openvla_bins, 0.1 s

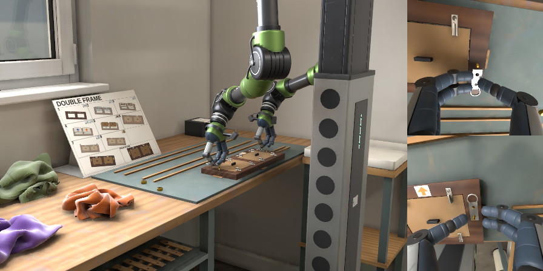R 248 49 2018, -4 99 15, 58 -10 81, 21, tips 0 -20 129, 12 18 130, -12 19 130. L 39 105 1749, -4 99 15, -57 10 -81, 6, tips 0 12 129, 12 -11 130, -12 -11 131. Base. Camera 508, 0 -98 -21

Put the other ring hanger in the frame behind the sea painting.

128 128 128 128 128 128 44 128 128 128 128 128 128 128 128 128 130 128 127 128 130 128 0 128 128 128 128 128 128 128 128 128 128 128 128
